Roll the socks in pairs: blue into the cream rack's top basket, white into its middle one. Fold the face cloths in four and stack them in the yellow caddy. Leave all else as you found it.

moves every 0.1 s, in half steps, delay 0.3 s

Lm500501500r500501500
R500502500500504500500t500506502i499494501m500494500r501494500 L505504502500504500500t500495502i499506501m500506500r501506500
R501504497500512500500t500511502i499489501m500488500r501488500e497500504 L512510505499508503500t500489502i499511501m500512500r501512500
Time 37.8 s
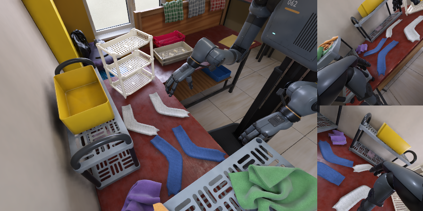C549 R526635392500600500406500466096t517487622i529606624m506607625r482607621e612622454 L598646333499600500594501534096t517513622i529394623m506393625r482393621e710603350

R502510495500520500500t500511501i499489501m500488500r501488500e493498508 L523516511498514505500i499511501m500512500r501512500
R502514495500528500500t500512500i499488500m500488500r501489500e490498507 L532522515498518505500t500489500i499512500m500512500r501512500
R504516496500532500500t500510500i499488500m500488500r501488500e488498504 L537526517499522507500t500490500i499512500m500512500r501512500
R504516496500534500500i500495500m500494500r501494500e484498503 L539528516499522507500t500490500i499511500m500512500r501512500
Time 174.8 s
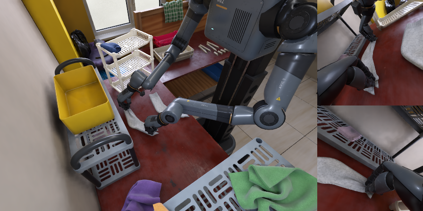C549 R447682404499600500405499469000t516539625i524553625m506552626r487548621e531618477 L490682365500600500595500470000t516461625i524452624m506449626r487452621e597615336

R502488504 L501484502t503481494
R504472503 L504468503i500505498m500508497
R508454503 L509454505
R513448505e502494521 L512448507t503480494
R516446505e503494523 L516448510
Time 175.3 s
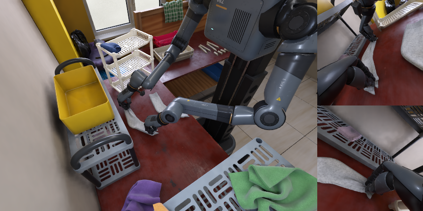C549 R447681405500600500405500469000t516539625i524552625m506552626r487547621e531618478 L490681366500600500595500470000t516460625i524453624m506449626r487452621e598615336

R521452510 L520452514i500506498
R526456512 L525456519500498500500
R531460514500498500500 L530460521t503480493
R536464518 L536464523500498500500
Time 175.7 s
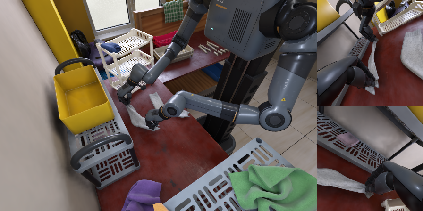C549 R450670406500600500405500469000t515539625i524552625m506552626r487547621e532617482 L493670367499600500595500470000t516460625i524452624m506449627r487452621e601613333

R537468520500498500500 L537468526499498498500
R539474521500496500500 L540474527501496497500
R534480519501496497500 L534480523
R527486514 L527486518500498500500
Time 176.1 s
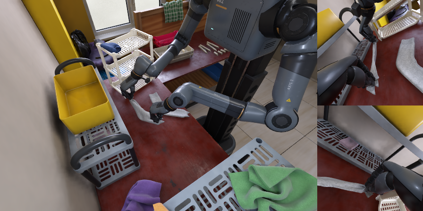C549 R457661409499600500405499468000t515541625i524548624m506553627r487547621e538617489 L500661372499600500596501472000t516459625i524451624m506449627r487452621e608614334

R517492507 L516492510
R506498504 L506498504
hold
hold
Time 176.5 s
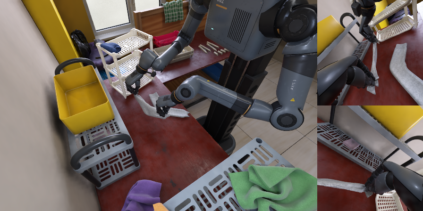C549 R464657413500600500406500466000t515541625i524548624m506553627r487547621e541616493 L507657377500600500596500473000t516459625i524451624m506449627r487452621e612614335

hold
hold
R511500504 L509500505
R520502508 L521502510
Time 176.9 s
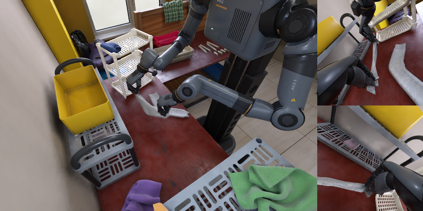C549 R464657413500600500406500466000t515541625i524548624m506553627r487547621e542616494 L507656377500600500596500474000t516459625i524451624m506449627r487452621e613615335

R531504514500498500500 L531504514500498500500
R539506516 L540506518
R543510519e532492529 L544510521
R541512520 L541514520
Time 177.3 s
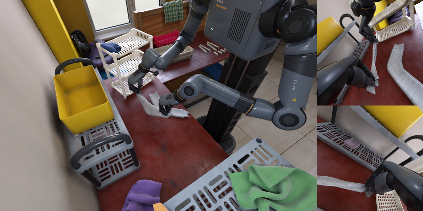C549 R468657415500600500406500466000t515541625i524548624m506553627r487547621e545616496 L511657379500600500597500474000t516459625i524451624m506449627r487452621e616615336

R537518522500498500500 L537518522
R535522521 L535522521500498500500
R533526522500498500500 L533526522
R530528521500498500500 L531530523500498500500
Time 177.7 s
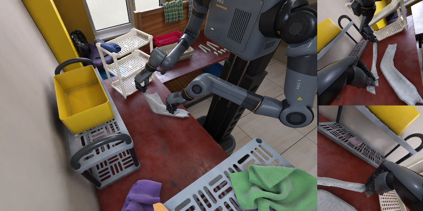C549 R476659419500600500406500466000t515541625i524548624m506553627r487547621e550614500 L519659383500600500597500474000t516459625i524451624m506449627r487452621e622615338

R526534521500498500500 L523534520
R519538520500498500500 L519538520500498500500
R514540520 L516540519
R515542522 L516540519500498500500
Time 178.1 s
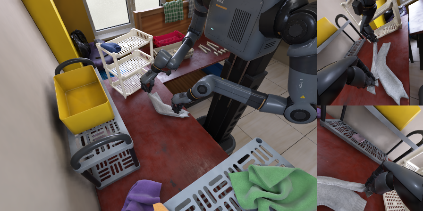C549 R483666424500600500407500464000t515541625i524548624m506553627r487547621e559611506 L526666388500600500597500476000t516459625i524451624m506449627r487452621e630615343

R519540520 L517538521
R519536520 L520538522
R517530516 L515530517
R511520513 L511520513
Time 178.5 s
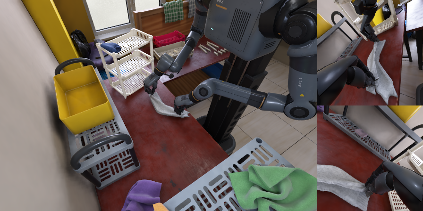C549 R486674428500600500407500463000t515541625i524548624m506553627r487547621e562610507 L529674392500600500597500477000t516459625i524451624m506449627r487452621e633615347

R505512506 L505510506
hold
hold
hold
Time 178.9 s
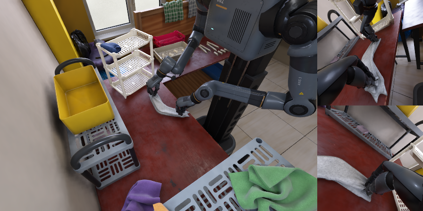C549 R489680431500600500407500463000t515541625i524548624m506553627r487547621e566609508 L532679395500600500597500477000t515459625i524451624m506449627r487452621e635616351

R500500500500498500500
Rt503514496i500498499m500495497r500503501 Lt503484495i500505498m500505496r500498500
R500498500500500500500t502497499i501510501m500509499r499512502 Lt502499499i501491502m500494498r499492500
R500496500t502482500i502524502m500520500r497528501 L499498498t501516500i502481501m500485498r498478500
Rt502476500i502526501m500529500r497530500 Lt502518499i502478501m500480499r498477500
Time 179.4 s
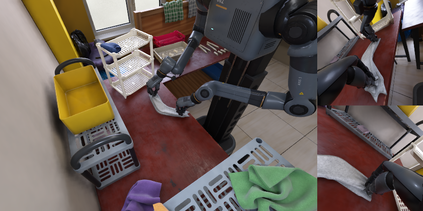C549 R489680431500600500407500463000t515541625i524548624m506553627r487547621e566609508 L532679395500600500597500477000t516459625i524451624m506449627r487452621e635616351

R501490502t500473499i502518499m500521498 L502494499t501521499i502482499m500484499
R504478504500498500500t499484499i501513499m500511498r499510499e496488515 L506488499t500512499i501489499m500490500r499491500
R510462511499492503500t499492499e498476532 L508484498
R520446517498482505500 L508482498499500503500m500498500
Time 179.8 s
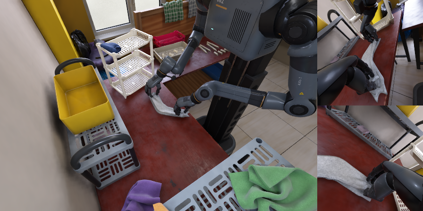C549 R489679431500600500407500463033t518524625i526572626m506576627r485575622e566609508 L532679395500600500597500477022t517472624i525434626m506433625r485431621e635616351

R529444522496474506500 L508482498500500504500
R533456522495472507500 L508486498502500504500
R537474520495470507500 L506490499502500504500
R537490522495470507500 L504492498
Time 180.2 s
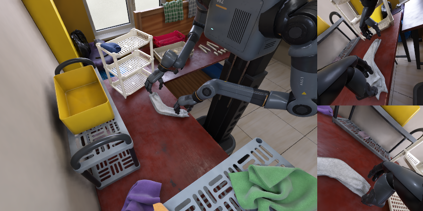C549 R492670434497600499411497454051t517513624i527581625m506581625r484581621e567604515 L534676395499600500597501477038t517480624i526426625m506426625r485426621e637615350

R540498523495470507500 L504492498499500503500
R543500523494470505500 L504494498499500503500
R543502523494470505500 L504494500501500502500
R543502523494470505500 L504494498501500502500
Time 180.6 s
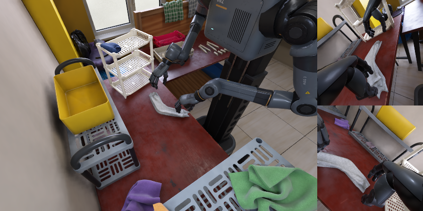C549 R500665438492600494424490436051t517513624i527581625m506581625r484581621e569591526 L535673394496600501597504477038t517481624i526426625m506426624r485426621e639613349

R545502524495468503500 L504494498501500502500
R545500524495468503500 L502496499501500502500
R547500523493470504500 L502498499
R549500523493470504500 L502498499
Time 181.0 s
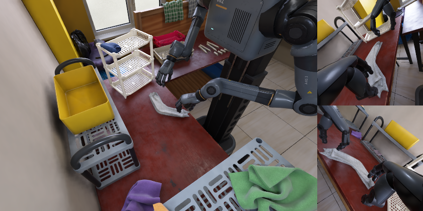C549 R509665443490599487441484421052t517513624i527581625m506581625r484581621e571580532 L536672394494600501597506477038t517481624i526426625m506426624r485426621e641612349

R550500524492470502500 L503496501501500502500
R550502524492470502500
R546502522494472501500
R537502515496478500500 L499500498
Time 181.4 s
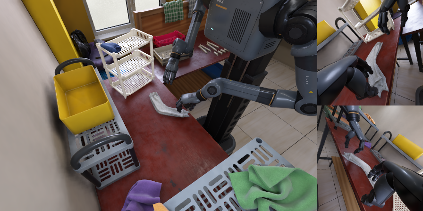C549 R520665448491598480461478410052t517513624i527581625m506581625r484581621e571570536 L536671394494600502597507477038t517481624i526426625m506426624r485426621e642612349

R522500509497486499500
R509500505
hold
R500500500
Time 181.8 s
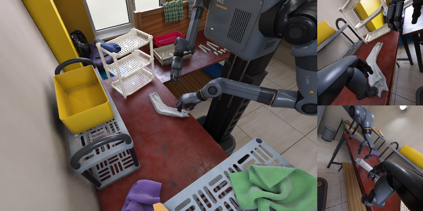C549 R529665452495597475479474406052t517513624i527581625m506581625r484581621e569563539 L536671394493600502597507477038t517481624i526426625m506426624r485426621e642612349

hold
L501504502t500499500i500501500m500501500r500501500
L499510503
L499518503
L497526504t500499500
L497532504
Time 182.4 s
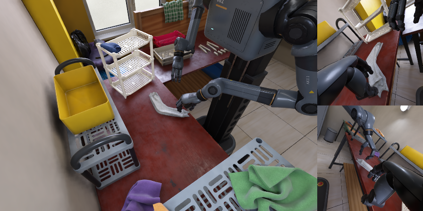C549 R530665452495597475480474406052t517513624i527581625m506581625r484581621e568562539 L536672394493600502597507477037t517480624i526427625m506426624r485426621e642612349

L496534502
L497530499
L500524500
L500516500
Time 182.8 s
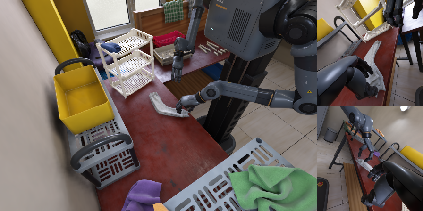C549 R530665452495597475480474406052t517513624i527581625m506581625r484581621e568562539 L536678395493600502597507477036t517479624i526427625m506427624r485427621e641613351

hold
hold
hold
L502502499t500497500i500504500m500503500r500504500
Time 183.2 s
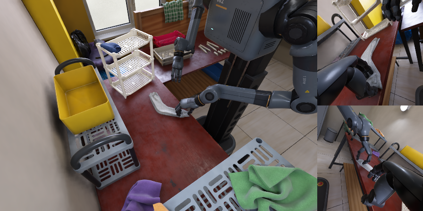C549 R530665452495597475480474406052t517513624i527581625m506581625r484581621e568562539 L535682395493600502597507477036t517479624i526427625m506427624r485427621e640614352

Lt500495500i499506500m500505500r501506500
Lt500495500i499507500
L500502500t500495500i499507500m500505500r501506500
Lt500495500i499507499m500505500r501506500
Li499508499m500505500r501506500
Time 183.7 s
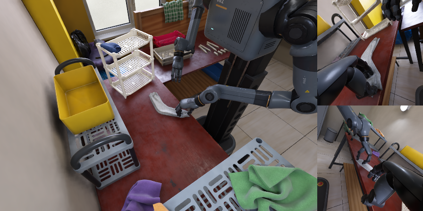C549 R530665452495597475479474406052t517513624i527581625m506581625r484581621e568562539 L536682395493600502597507477027t517476624i525432625m506431624r486432621e641613352

Lt500495500i499507499m500505500r501506499
Lt500495500m500505500r501506499
Lt500495500i500505500m500505500r501506500
Lt500495500i500505500m500505500
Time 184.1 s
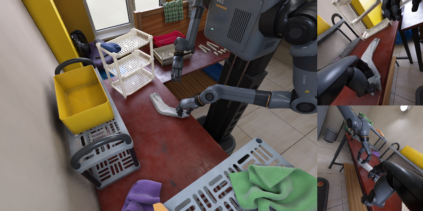C549 R530665452495597475479474406052t517513624i527581625m506581625r484581621e568562539 L536682395493600502597507477016t517471624i525440625m506437624r486439621e641613352

Lt500495500i500505500m500505500r500505500
Lt500494500i499506500m500505500r501506500
Lt500494500i499506500m500505500
Lt500493500i499507499m500505500r500505500
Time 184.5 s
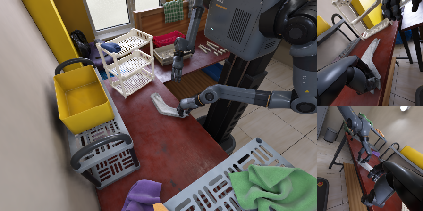C549 R530665452495597475479474406052t517513624i527581625m506581625r484581621e568562539 L535682395493600502597507477005t517465624i524444625m506443624r487445621e641613352

Lt500492499m500505500r500504500
Lt500496499i500504499m500506500
Lt500492498i500505499m500502499
L502504499499500498500t501487496i499508497m500503498
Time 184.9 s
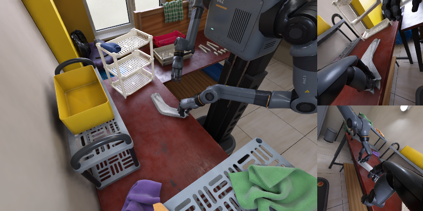C549 R530665452495597475479474406052t517513624i527581625m506581625r484581621e568562539 L535682395493600502597507477000t517463625i524447626m506447625r487451621e641613352

L500498500497500495500t502481494i499510496m500503497
L497488499496500488500t502479493i499512495m500505497e477506485
L492478502497500479500
L489474501494500474500
L488474504493500472500
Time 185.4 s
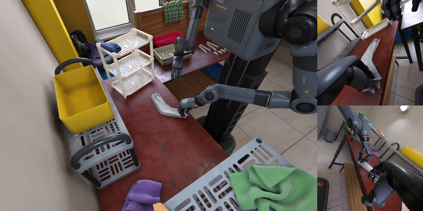C549 R530665452495597475480474406052t517513624i527581625m506581625r484581621e568562539 L536682395496600501597504477000t517462625i524447626m506447625r487452621e639614351

L487478506493500472500
L487482504494500470500
L484484503494500470500i499513496
L482488504493500472500
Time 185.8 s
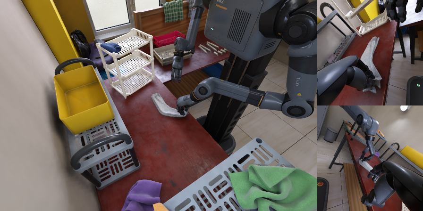C549 R529665452495597475479474406052t517513624i527581625m506581625r484581621e568562539 L534677395512599497597488477000t516461625i524446626m506447625r487453621e631617350

L482492504493500472500
L480494505493500472500
L479496506493500472500
L477500507493500472500e421498508
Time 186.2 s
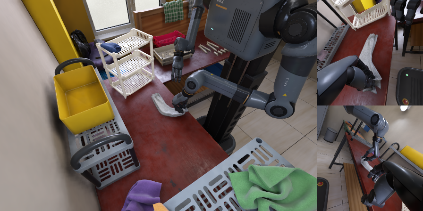C549 R529665452495597475479474406052t517513624i527581625m506581625r484581621e568562539 L532674396535593492591464479000t516462625i524447626m506447625r487453621e614621354

L476500505495500471500e415492495
L473500504495500471500e414486493
L474502506493500472500e417482499
L473506509493502472500e417478503
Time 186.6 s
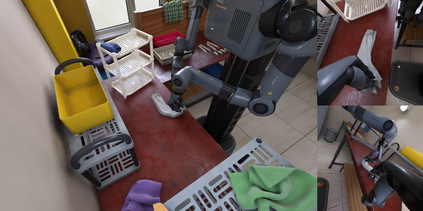C549 R530665452495597475479474406052t517513624i527581625m506581625r484581621e568562539 L528673397552585488583447481000t516462625i524447626m506447625r487453621e603621356

L473510509494500474500e420474506
L479512506497500479500e437476509
L483510502497500486500e455480509
L491506500498500492500e478490504
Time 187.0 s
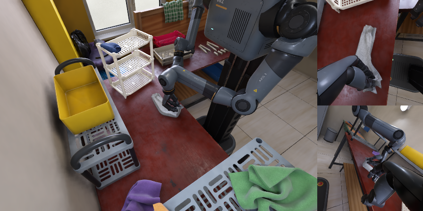C549 R530665452495597475479474406052t517513624i527581625m506581625r484581621e568562539 L523674398570569483567428484000t516462625i524447626m506447625r487453621e580616356

hold
hold
hold
L494502501503500516500t502481494e511500477
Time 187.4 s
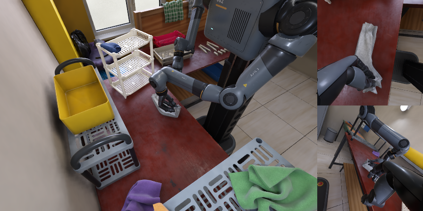C549 R529665452495597475479474406052t517513624i527581625m506581625r484581621e568562539 L520675398577561482559421486000t516462625i524447626m506447625r487453621e573614358

L488502504506500530500t501492497i500502499m500496500r499491501e523502455
L489502501509500536500t501513500i502481502m500483501r498476502e533506455
L492500502509500536500t501525499i503473500m500472501r497468501e540508464
L492500502509498536500t501531499i502474499m500478500r498476499e546510471
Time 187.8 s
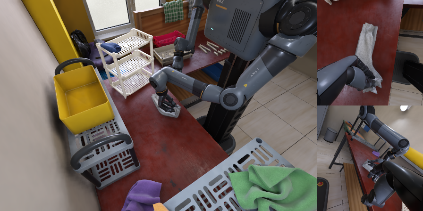C549 R529665453495597475479474406052t517513624i527581625m506581625r484581621e568562539 L519676399572567483566426485000t516462625i524447626m506447625r487452621e575614353

L492500502510498533500t500520499i502483498m500485499r499489498e551514481
L492500502508500534500m500493499r499493498e553512485
L492500502509500536500i500497499
L492502502509500536500
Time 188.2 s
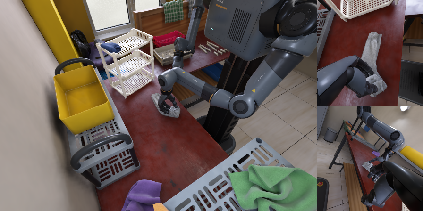C549 R530665452495597475479474406052t517513624i527581625m506581625r484581621e568562539 L516676399551585488583447481047t517485624i526421626m506422626r485422622e585616347

L491502500509500536500
L491500500509500536500
L494502501508500534500
L495502503508500534500
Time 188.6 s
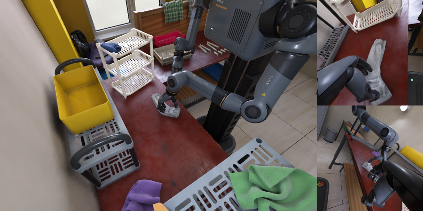C549 R530665452495597475479474406052t517513624i527581625m506581625r484581621e568562539 L513676400531595493592469478057t517490624i527417625m506417625r484417621e593617344

L496500502508500534500
L500488500508500530500
L502476499506500526500
L501470497506498526500
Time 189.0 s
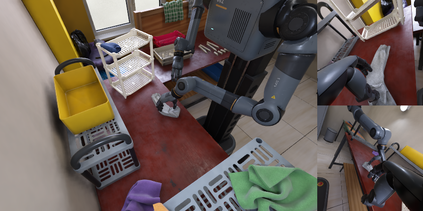C549 R529665452495597475479474406052t517513624i527581625m506581625r484581621e568562539 L511677401505600499597495477057t517490624i527416625m506417625r484416621e603618342

L504468496506498526500
L523478493506500526500
L541488489505502524500
L551492486506502521500
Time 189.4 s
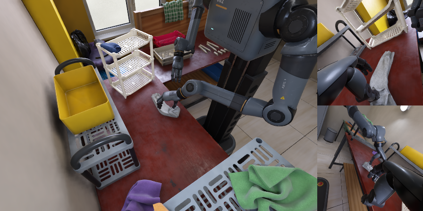C549 R530665452495597475479474406052t517513624i527581625m506581625r484581621e568562539 L510672401484599504596517478057t517490624i527416625m506417625r484416621e613618342

L551494486506502521500
L549494487506502521500
L545496487505504520500
L530500492502502513500
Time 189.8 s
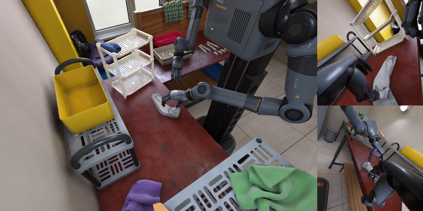C549 R530665452495597475479474406052t517513624i527581625m506581625r484581621e568562539 L518667399465593509590536478057t517490624i527416625m506417625r484416621e635614346

L513504496
hold
hold
hold
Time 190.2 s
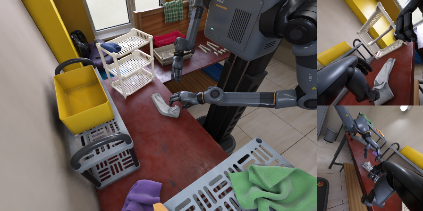C549 R530665452495597475480474406052t517513624i527581625m506581625r484581621e568562539 L526666397455588512585547476057t517490624i527416625m506417625r484416621e647611357

hold
L497500504502500508500t500494500i500505500m500505500r500505500
L504514500504500513500
L518532496506498517500t500499500i500501500m500501500e512476686
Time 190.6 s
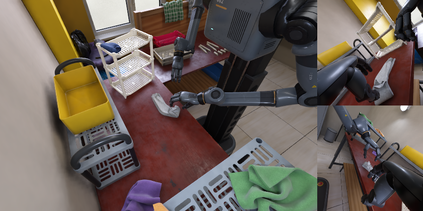C549 R529665452495597475479474406052t517513624i527581625m506581625r484581621e568562539 L526667397454588512585547477057t517490624i527416625m506417625r484416621e648611359

L520540495505496520500t500496500i500502500m500501500r500502500e488476657
L511540499503496516500t500499500m500501500e479490579
L500536500t500496500i500503500e478506520
L496528497501500502500t500492499i500505500m500504499e486510498
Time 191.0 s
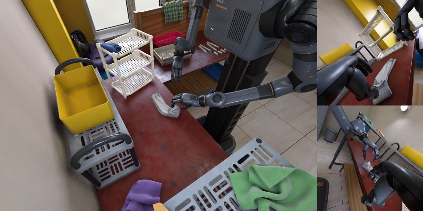C549 R530665452495597475480474406052t517513624i527581625m506581625r484581621e568562539 L527671397445582515580557479050t517486624i527420625m506420625r485421621e649607391

L496520500t500500499i500501500m500501500e490510494
L496510502t500502500i500499500e495506494
Lm500499500
Li500499500
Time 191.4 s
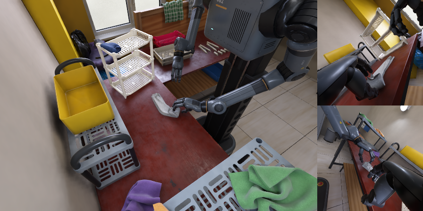C549 R529665452495597475479474406052t517513624i527581625m506581625r484581621e568562539 L527677396440579515576562481041t517481623i526424625m506423624r485422621e646609393

hold
Lt500502500
Lt500498500i500503500m500503500r500503500
L500502500t500492500i499508500m500508500r501508500
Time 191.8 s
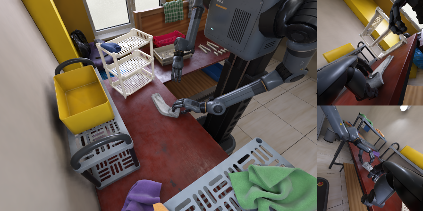C549 R530665453495597475479474406052t517513624i527581625m506581625r484581621e568562539 L527678397440579515576562481045t517483623i526422625m506422625r485422621e646609392

L498504501t500489500i499512500m500512500r501512500
Lt500489500i499512500m500512500r501512500
L497504499t500490500i499511500m500511500r501511500
Lt500495500i500505500m500505500r500505500
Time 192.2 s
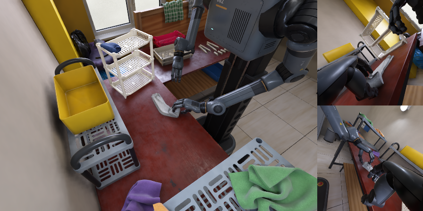C549 R530665452495597475479474406052t517513624i527581625m506581625r484581621e568562539 L527678397440579515577561481040t517481624i526425625m506425624r485424621e646609392

L498504501i500504500m500504500r500504500
L498504501t500501500i500501500m500501500r500503500
L498504501t500497499i500504499m500502499r501507500
L498504501t500492498i500506498m500503499
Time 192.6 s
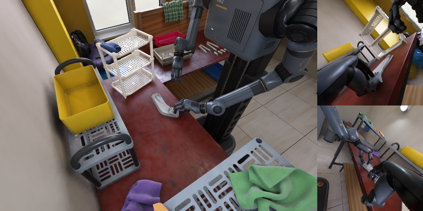C549 R530665452495597475479474406052t517513624i527581625m506581625r484581621e568562539 L527679397440579515576561481014t517469624i525438625m506438625r486438621e645609392

L498504501t501490497i499506498m500503499
L497504499
Li500503499m500502499r500501500
L498504501t500496499r500501500
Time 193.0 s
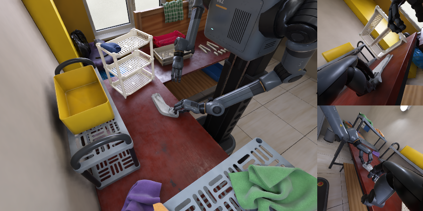C549 R530665452495597475479474406052t517513624i527581625m506581625r484581621e568562539 L526680397440579515576561481009t517467623i525442624m506440624r487444621e644610393

hold
hold
Lr500501500
hold
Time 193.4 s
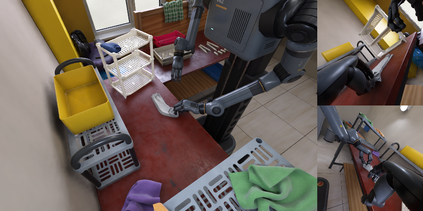C549 R530665452495597475479474406052t517513624i527581625m506581625r484581621e568562539 L526681397440579515576562481002t517462621i524444623m506442623r487446621e643610393

hold
L504500494
L510498488
L517494480500502500500
L519488475500504500500m500502500e526498458
L508478480498504492500e527500438
L496472491496506482500
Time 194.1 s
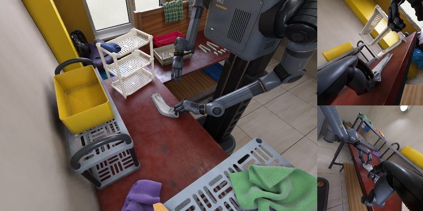C549 R529665452495597475479474406052t517513624i527581625m506581625r484581621e568562539 L527681396440579515577561481002t517461622i524444623m506442623r487447621e645610391

L490470498493506477500i500503500
L485472501492504475500t500498500i500502500
L483478502492504475500t500499500
L485486501491504473500t500500501r500501500
